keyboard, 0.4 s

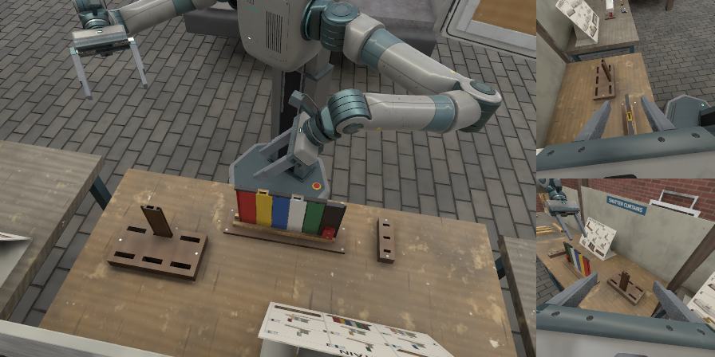R -387 560 727, 35 46 -81, -91 -4 -42, 128. L -4 636 537, -65 75 12, 18 0 98, 70. Base. Camera 955, 1 79 61, 100 -1 0

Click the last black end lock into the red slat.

L> d3 r4
